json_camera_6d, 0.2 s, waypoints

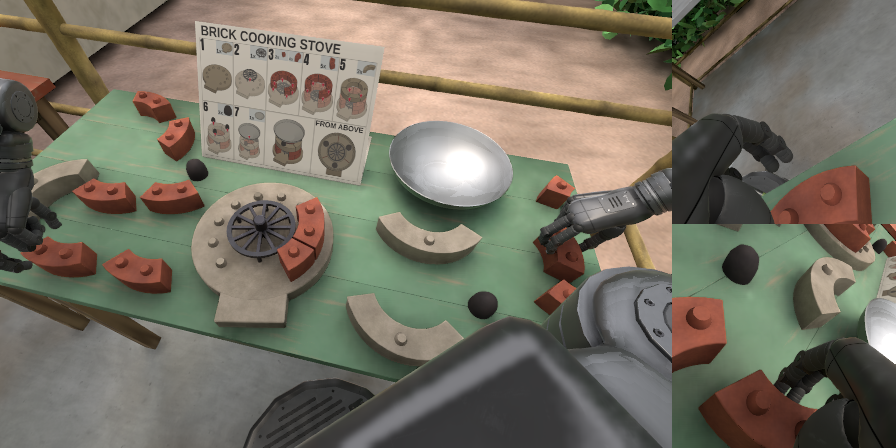R 444 43 594, -3 58 82, -100 -6 1, 44, tips 15 16 124, 24 74 125, 7 75 125, -10 40 61, -21 39 55. L -505 30 517, -3 57 82, 16 -81 57, 64, tips 15 -7 124, 24 -86 126, 7 -86 125, -10 -40 66, -22 -39 60. Base. Head -29 52. Camera 1341, 3 -57 -82
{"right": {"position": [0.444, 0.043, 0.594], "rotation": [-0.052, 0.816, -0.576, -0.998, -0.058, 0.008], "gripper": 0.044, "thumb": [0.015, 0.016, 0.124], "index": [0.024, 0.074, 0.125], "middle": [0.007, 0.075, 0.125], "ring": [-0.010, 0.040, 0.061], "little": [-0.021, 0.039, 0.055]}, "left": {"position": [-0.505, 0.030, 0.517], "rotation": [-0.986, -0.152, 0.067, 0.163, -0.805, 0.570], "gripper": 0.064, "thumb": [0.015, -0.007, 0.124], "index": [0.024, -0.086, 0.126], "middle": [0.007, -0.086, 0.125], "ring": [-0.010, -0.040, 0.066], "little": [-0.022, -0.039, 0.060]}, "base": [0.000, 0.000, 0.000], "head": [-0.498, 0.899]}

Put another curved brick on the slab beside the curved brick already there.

{"right": {"position": [0.445, 0.035, 0.584], "rotation": [-0.052, 0.816, -0.576, -0.998, -0.057, 0.009], "gripper": 0.029, "thumb": [0.018, 0.050, 0.115], "index": [0.022, 0.056, 0.121], "middle": [0.006, 0.058, 0.120], "ring": [-0.010, 0.040, 0.059], "little": [-0.020, 0.039, 0.054]}, "left": {"position": [-0.505, 0.030, 0.517], "rotation": [-0.986, -0.152, 0.067, 0.163, -0.805, 0.571], "gripper": 0.064, "thumb": [0.015, -0.008, 0.124], "index": [0.024, -0.086, 0.126], "middle": [0.007, -0.086, 0.125], "ring": [-0.010, -0.040, 0.066], "little": [-0.021, -0.039, 0.060]}, "base": [0.000, 0.000, 0.000], "head": [-0.497, 0.899]}
